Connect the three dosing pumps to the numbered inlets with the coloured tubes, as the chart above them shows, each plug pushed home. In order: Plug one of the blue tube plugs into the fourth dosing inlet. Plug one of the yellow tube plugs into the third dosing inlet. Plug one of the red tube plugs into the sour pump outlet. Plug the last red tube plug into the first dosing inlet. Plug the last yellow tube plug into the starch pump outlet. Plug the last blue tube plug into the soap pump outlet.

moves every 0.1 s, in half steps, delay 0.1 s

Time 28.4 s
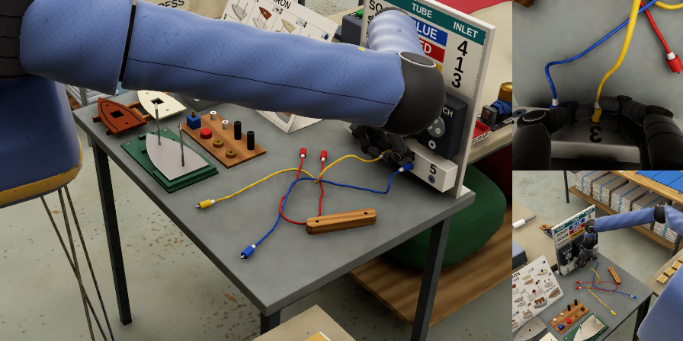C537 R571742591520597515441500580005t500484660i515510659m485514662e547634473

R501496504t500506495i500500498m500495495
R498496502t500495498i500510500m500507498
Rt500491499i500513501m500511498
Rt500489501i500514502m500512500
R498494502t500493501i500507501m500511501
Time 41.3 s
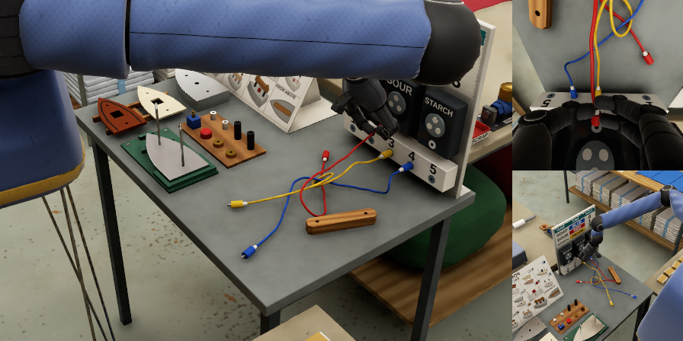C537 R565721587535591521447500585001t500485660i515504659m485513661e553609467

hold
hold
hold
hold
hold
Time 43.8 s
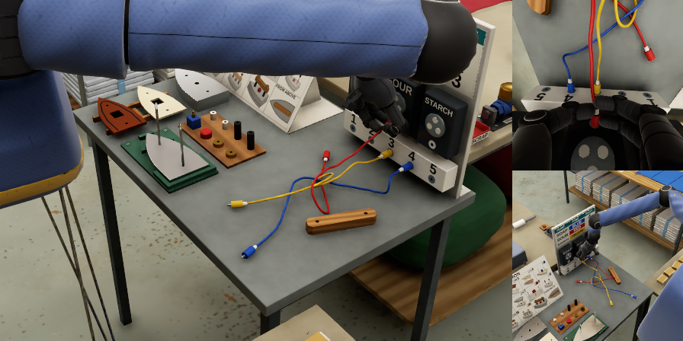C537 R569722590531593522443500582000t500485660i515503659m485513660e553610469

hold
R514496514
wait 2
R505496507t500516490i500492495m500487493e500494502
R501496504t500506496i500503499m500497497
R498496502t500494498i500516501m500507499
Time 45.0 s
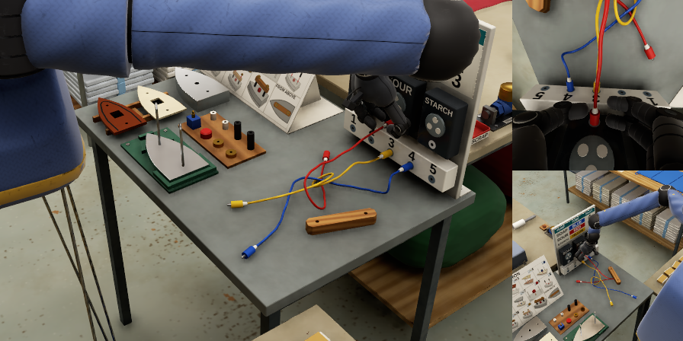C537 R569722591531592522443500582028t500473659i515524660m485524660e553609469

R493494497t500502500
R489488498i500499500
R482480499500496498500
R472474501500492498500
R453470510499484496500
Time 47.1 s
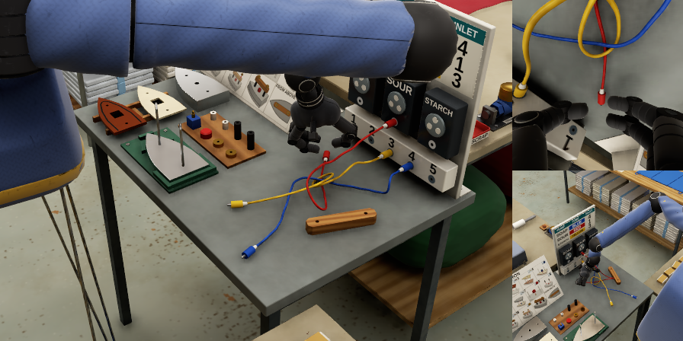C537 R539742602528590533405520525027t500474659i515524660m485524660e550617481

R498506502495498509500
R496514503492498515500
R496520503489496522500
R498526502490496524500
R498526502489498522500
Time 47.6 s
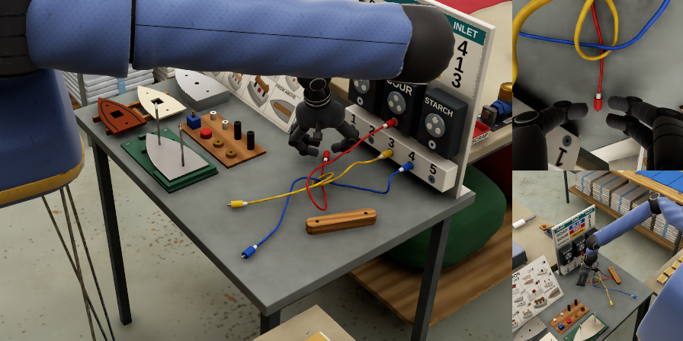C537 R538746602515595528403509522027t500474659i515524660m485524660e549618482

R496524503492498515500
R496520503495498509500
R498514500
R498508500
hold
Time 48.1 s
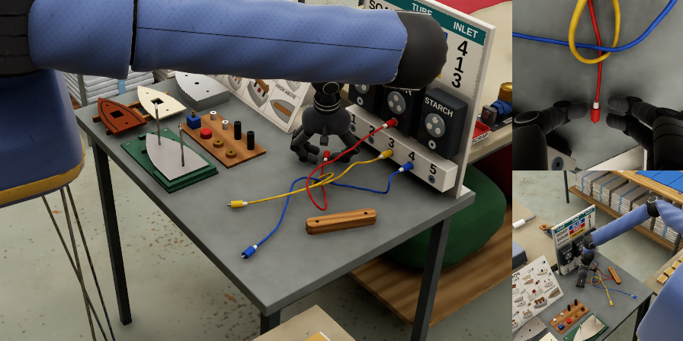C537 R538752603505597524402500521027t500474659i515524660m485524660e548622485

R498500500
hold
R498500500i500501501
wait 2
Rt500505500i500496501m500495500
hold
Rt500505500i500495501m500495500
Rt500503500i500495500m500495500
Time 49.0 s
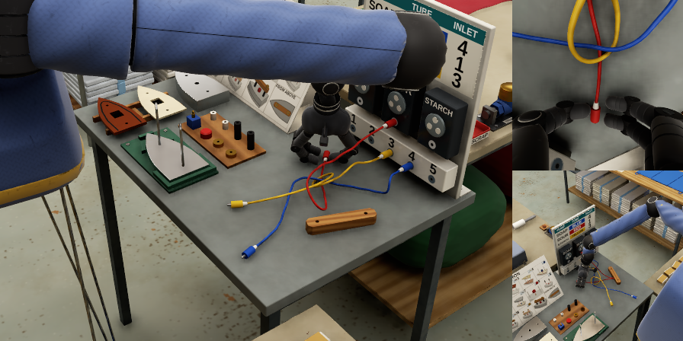C537 R538752603505597524402500521021t500478659i515521660m485521660e548622485

Rt500503500i500495500m500495500
Rt500503500i500495501m500495500
Rt500504500i500496501m500495500
Rt500504500i500496501m500495500
Rt500499499i500495500m500500499
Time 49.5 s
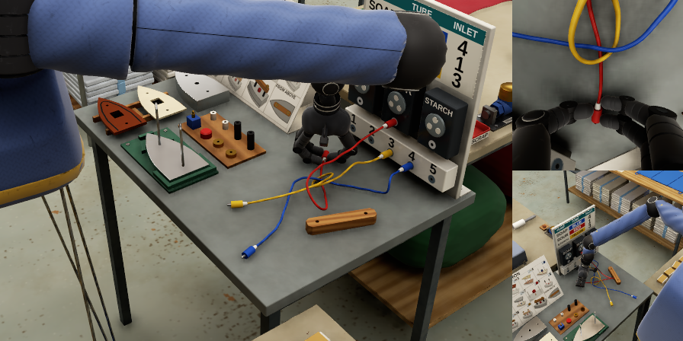C537 R538752603505597524402500521008t500483659i515513660m485514661e548622485

Ri500495500m500500499
Ri500495500
Ri500495500
Ri500495500
Rt500504499i500498499m500497499
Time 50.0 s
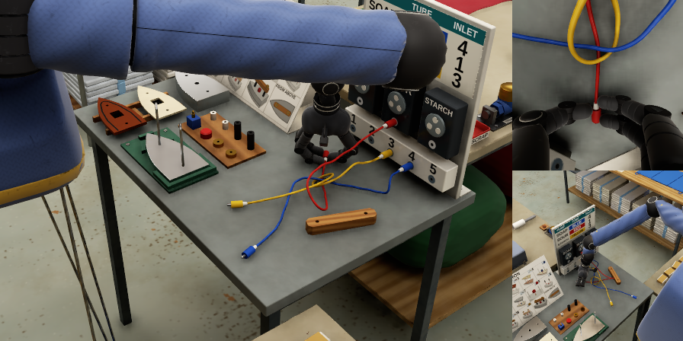C537 R538752603505597524402500521008t500481659i515508660m485514660e548622485

Rt500511495i500494496m500492496
Rt500516491i500490493m500488493
R498498500t500517491i500488493m500486493
R498494500
R498488500500502500500t500517490e501492504
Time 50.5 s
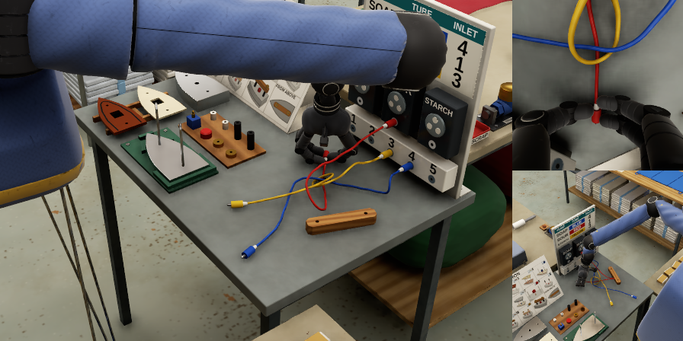C537 R538752603505597524402500521005t500483659i515508660m485514660e548622485

R498480502500508500500t500516491
R499472508500518500500t500512493i500490495m500488494
R502466512498530498500
R505464519500544498500t500513492i500489494
R510466527500556498500t500515491i500488493m500486493
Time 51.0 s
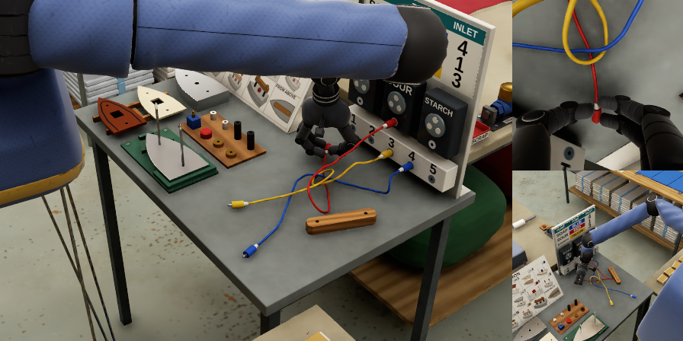C537 R539748604508597523406500533005t500483659i515508660m485514661e548620486

R513472532500560500500t500517490i500487492m500485492e487508543
R516478536500558500500t500517489i500486492m500484491e483506556
R522486533500550498500t500518489
R519490527500538498500
R515496518500526498500
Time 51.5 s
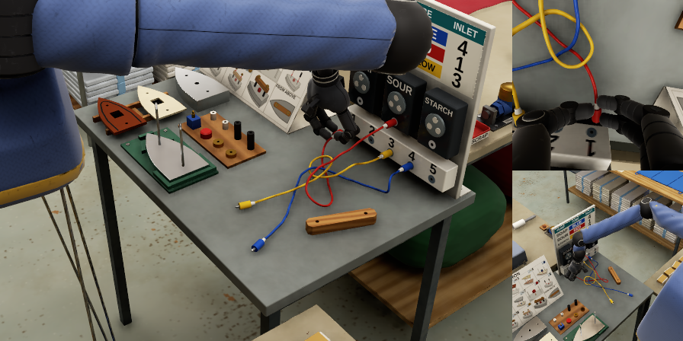C537 R545741612519597516436500577005t500483659i515508660m485514661e545621496

R510498511t500516490m500485492
R505500505500504498500t500513492i500489494m500487493
R501498504
hold
hold
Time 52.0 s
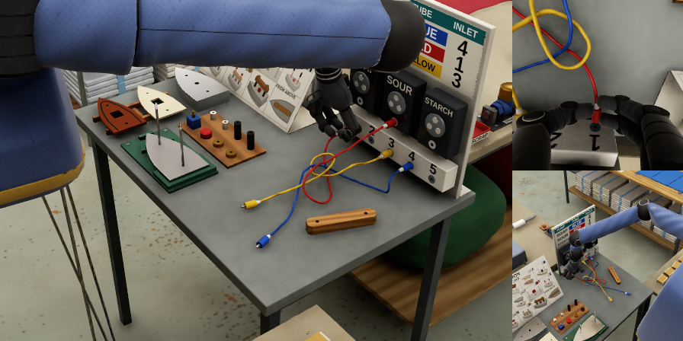C537 R547741614521597514443500582005t500483660i515508661m485514662e543622500

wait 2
R501498504500502500500
R503498506498504500500
R508500509498506502500
R512498512
R514498510500502500500
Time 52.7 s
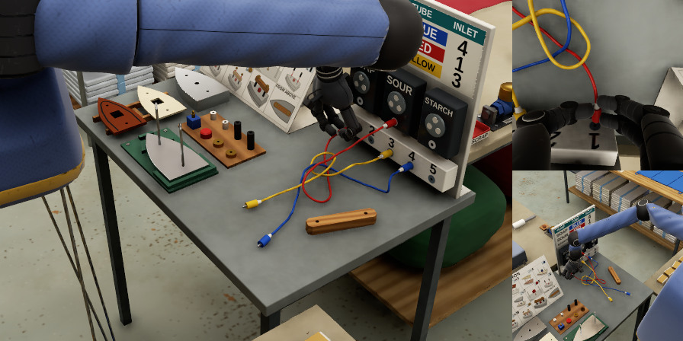C537 R548742615520597513445500583005t500483660i515508661m485514662e543623502

R514498510
R514498512t500515491
R516498514t500516490i500488493m500486493
R519498515t500518489i500486492m500485492
R514498512t500518488i500486491m500484491
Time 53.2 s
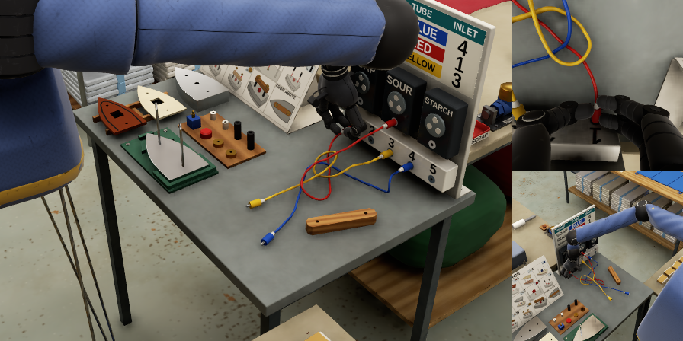C537 R551742617520597513445500584005t500483660i515508661m485513661e542623504

R514498512
hold
hold
R514498512
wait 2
R507498507t500516490i500489493m500487493
R500498502t500507495i500500497m500496496
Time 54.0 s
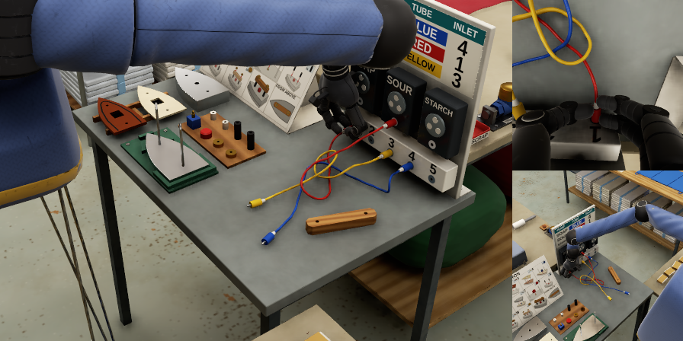C537 R551742617520597513445500584005t500483660i515507660m485513661e542623504

R498498502t500496498i500511499m500507498
Rt500491499i500515500m500511499
Rt500490501i500516501m500512501
Rt500494501i500509501m500511502
R498494500t500499500m500508501
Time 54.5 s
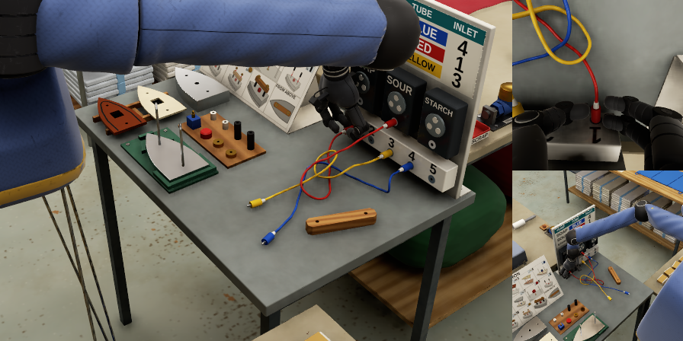C537 R551742617520597513445500584023t500475659i515521660m485521659e542623504

Rm500506501
R496494499
R491490497m500502501
R485480492498496500500m500500501
R479472485498488500500m500497500
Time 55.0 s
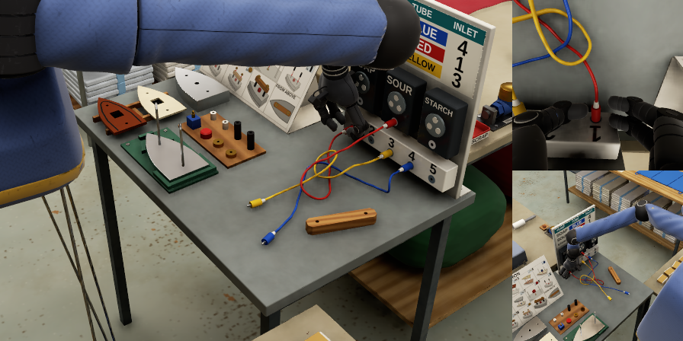C537 R551741617520597513445500584030t500474659i515525660m485529660e542623503

R470466477496474499500m500496499e513470482
R465466469495458495500m500496499e516462475
R455466463494440491500e520462460
R452474455496428488500e522460450
R449480452497424482500e521462446
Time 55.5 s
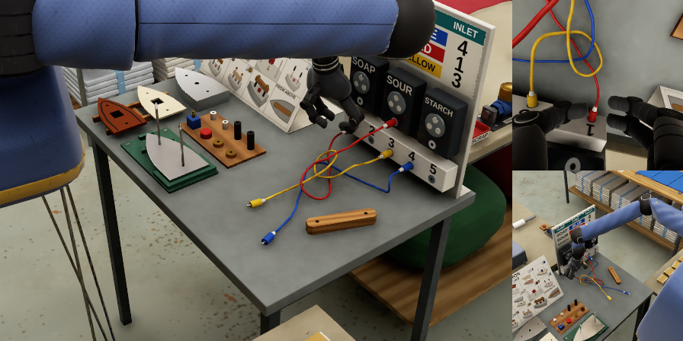C537 R543733610520597516423505563028t500474659i515525660m485525660e546614496

R449486448498422478500e520468440
R447490448498422474500e517472444
R447492446495424472500e516468451
R448494446490424473500
R448498446486424474500
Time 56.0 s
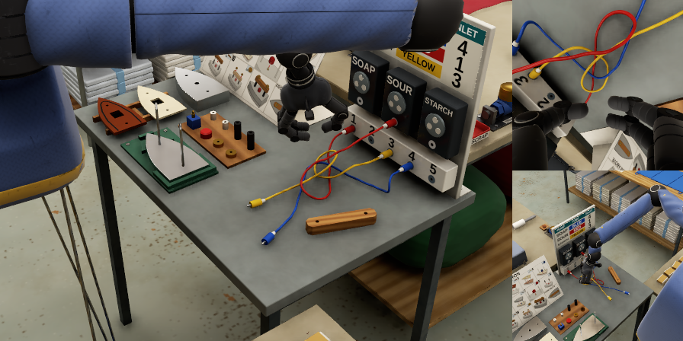C537 R530730597525592529404527499027t500474659i515525660m485524660e551604483

R449502448482424477500
R449504448478426479500e504462497
R453502447473426484500
R451504449470426489500
R455508451467426497500
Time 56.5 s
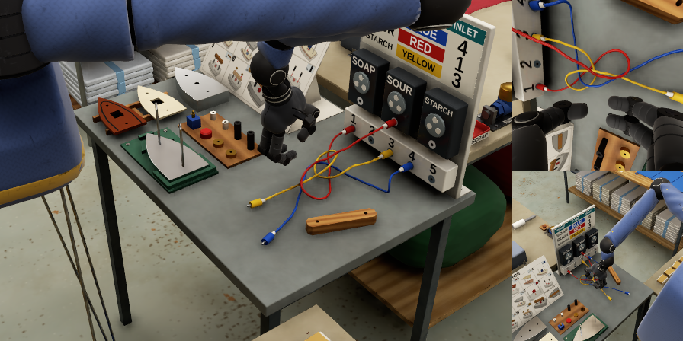C537 R517731583524592530435538434027t500474659i515525660m485524660e552595481

R458510454464426506500e495466519
R463512458464428514500e494472523
R463514461465430522500e494480523
R465518461468430528500e494490523
R466522465473432531500e491500532
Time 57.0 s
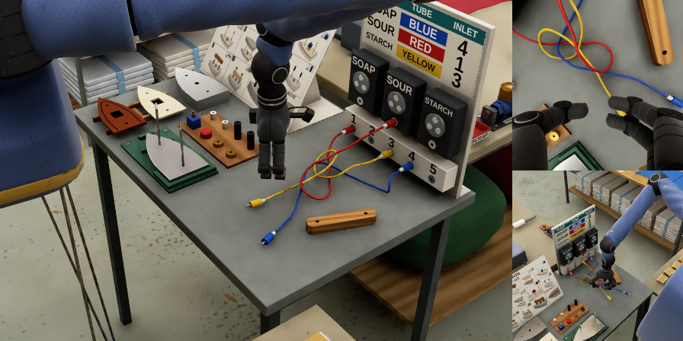C537 R506735570504599511492511401027t500474659i515525660m485524660e550587486

R468526469479438530500
R473524474486446527500
R481520481493460519500
R488514490496474513500e501524504
R493506497499488506500e506532487
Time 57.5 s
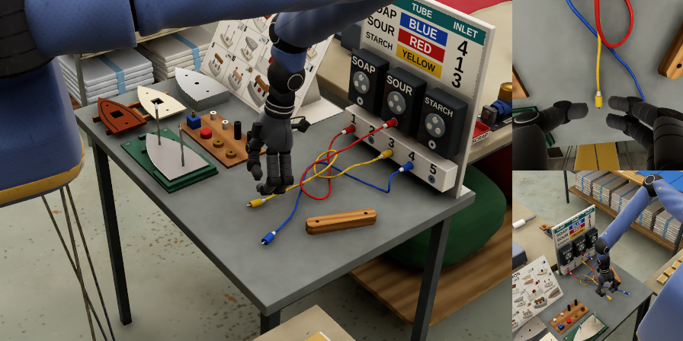C537 R499741561481598490543499410027t500474659i515525660m485524660e549588493

R496500499498496502500e507534483
Re503520491
hold
hold
hold
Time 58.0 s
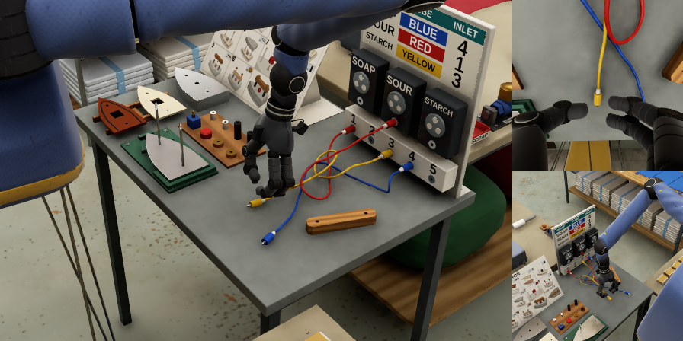C537 R498742561479597488548500412027t500474659i515525660m485524660e549593491

R498498500
hold
R498500500
R496506501
R496514501
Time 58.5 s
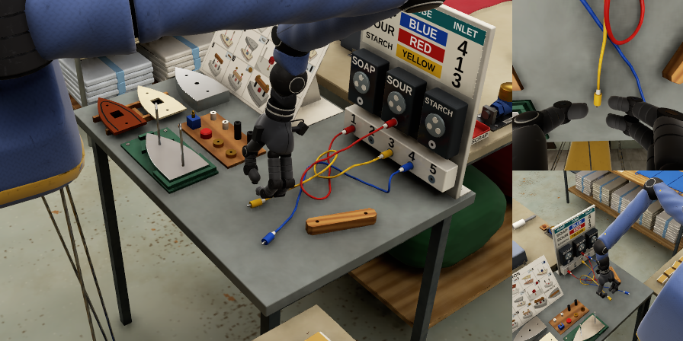C537 R498743561479597488548500412027t500474659i515525660m485524660e549593491

R496528501500502500500
R496536501
R496536501
R498528502
R496520501
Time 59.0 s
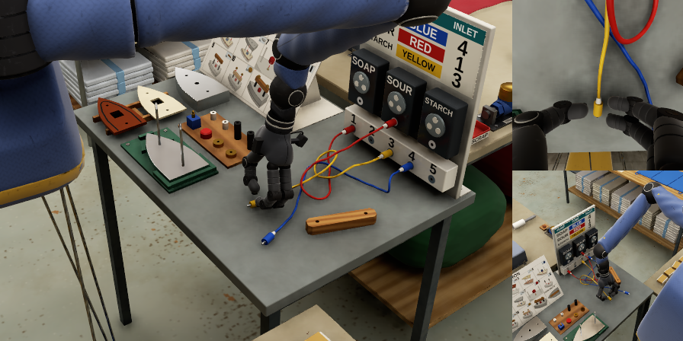C537 R498751561478597488547500412027t500474659i515525660m485524660e549599492

R496510501
R498502500
hold
Ri500500501
R498500502
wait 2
R498500500t500504500i500496501m500496500
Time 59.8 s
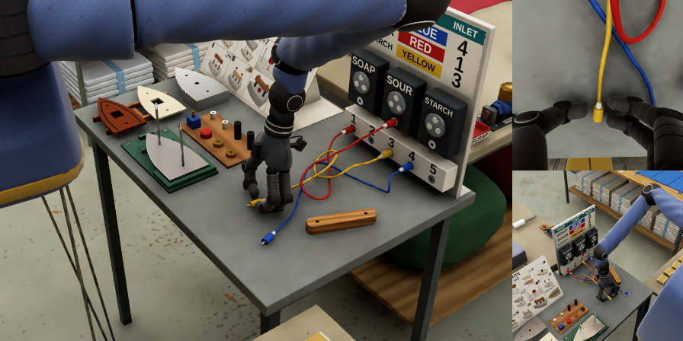C537 R498753561479597488547500412027t500475659i515524659m485524660e549601493

Rt500505500m500495500
Ri500496501m500495500
Rt500503500i500496501m500495500
Rt500503500i500496501m500495500
Rt500503500i500496501m500495500
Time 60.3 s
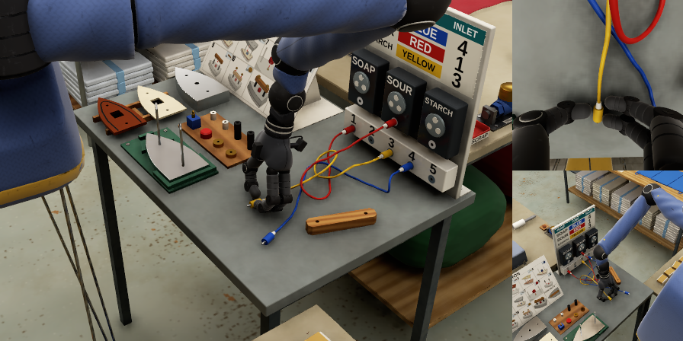C537 R498753561479597488547500412016t500480659i515519659m485518660e549601493

Rt500503500i500496501m500495500
Rt500504500i500496501m500495500
Rt500499500i500496501m500501500
Ri500496501m500501500
Ri500495500
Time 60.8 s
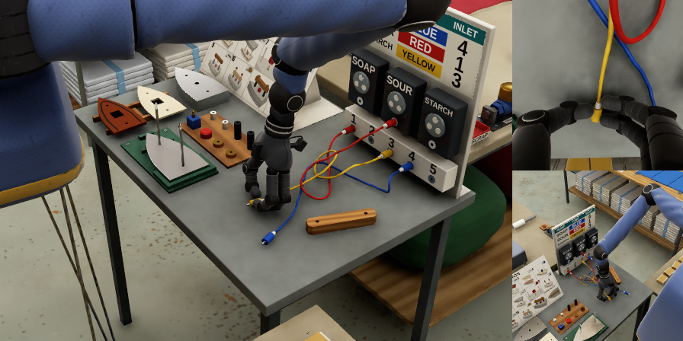C537 R498753561479597489547500412008t500483659i515514660m485514661e549601493

Rt500504498i500499499m500496498
Rt500511495i500496497m500491496
Rt500516491i500491494m500487493
hold
R498496500t500515491i500490495m500486493
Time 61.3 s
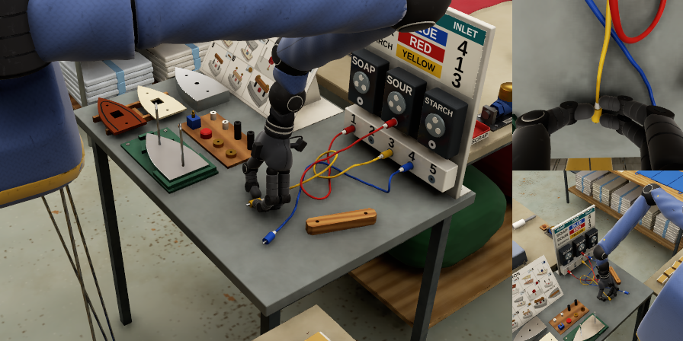C537 R498753561478597489547500412006t500483658i515510659m485514660e549602493

R498492500500502500500t500512493i500493496m500488494
R498480500502506498500i500493497m500489495
R500468500503514493500t500512493m500488494
R506456499504526485500e508470474
R512448498507538479500
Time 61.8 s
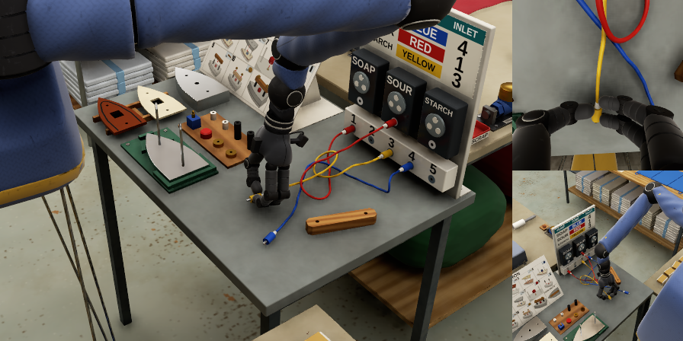C537 R498749561481598492540500408006t500484659i515510659m485514661e550599490

R518444497514548473500t500513493i500492496m500487494
R523446494521554470500t500515492i500491495m500486493
R531450493525556469500t500516490i500489494m500485492
R537452494528556473500t500517489i500488493m500484491e512488437
R542456497531558477500e508490438
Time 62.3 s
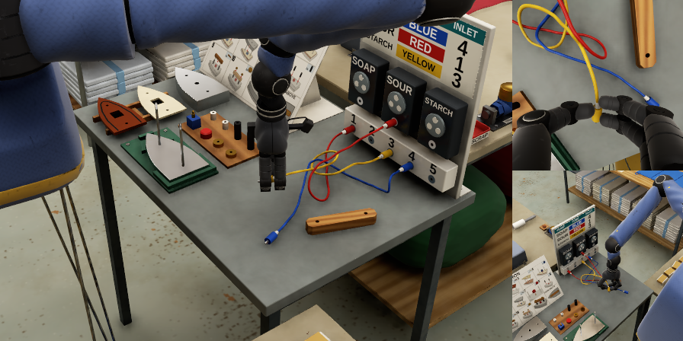C537 R506735560505599511496512401005t500484659i515510659m485514661e553592477

R546460498530560483500
R554462497527562492500
R560460496524564498500
R564462496521566505500e505494446
R569466499520566509500e504494449
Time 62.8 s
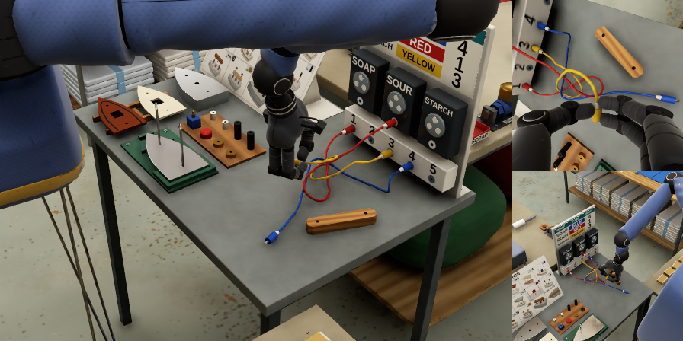C537 R521725559525593526446536424005t500484659i515510659m485514661e554590461

R571468500518566511500e502498451
R573470500518566511500e500502451
R573472500518566511500e500502453
R573474500520566513500e501502459
R573480502519566515500
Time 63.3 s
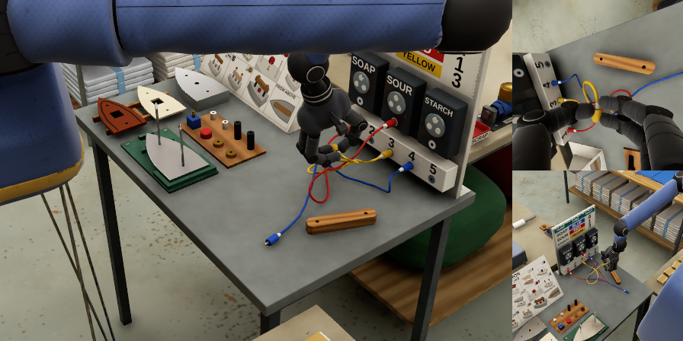C537 R541717559530592525410536475005t500484659i515510659m485514661e554589449

R575486502517566515500
R578480505513566518500
R576492504510566523500e502510498
R576496508508566523500
R575502510506566521500
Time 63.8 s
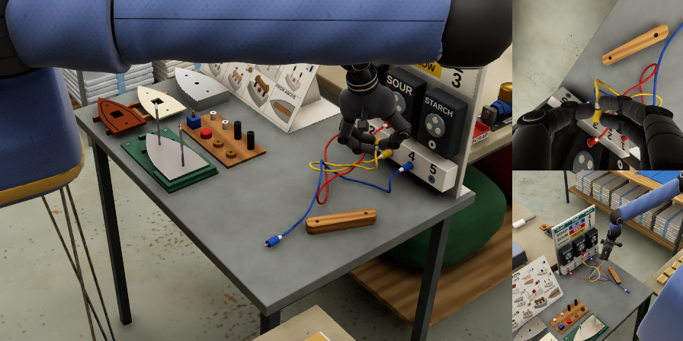C537 R562714559526594519409518536005t500484659i515510659m485514661e554591444

R569510513507564519500
R563518514509560515500
R551522514508548509500e501528518
R539518516507534505500
R522510513504520501500
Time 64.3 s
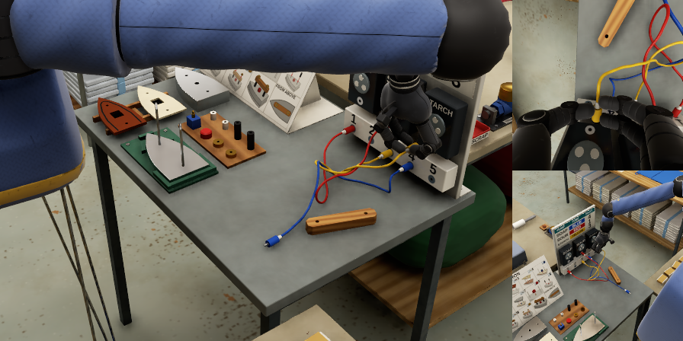C537 R579719562520597514437502578005t500484659i515510659m485514661e554597448

R510504509
Rt500516490i500489494m500484492
R500498502t500513492i500492496m500487494
hold
hold
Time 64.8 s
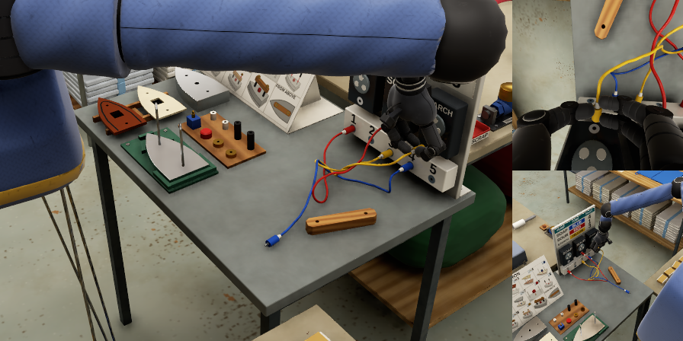C537 R582720564520597514442500582005t500484660i515510659m485514662e554599450

Rm500487493
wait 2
R500496502
R505496505
R511496508500498500500
R516498510
R516498512
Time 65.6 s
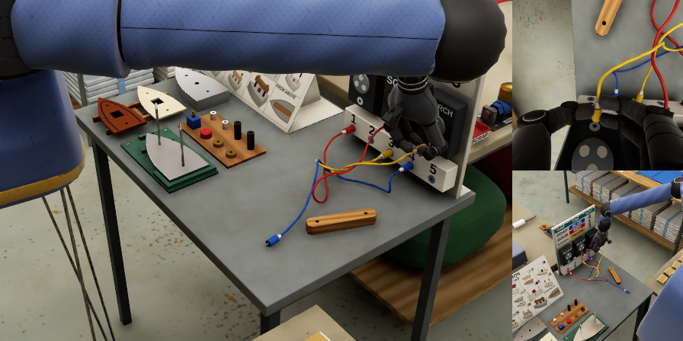C537 R583720565520597514442500581005t500484660i515510659m485514662e554599451

R514496512500500500500
R514496512
R516496514t500515491i500490495m500486492
R514496514t500516489i500489494m500484491
R512496512t500518488i500488493m500483490
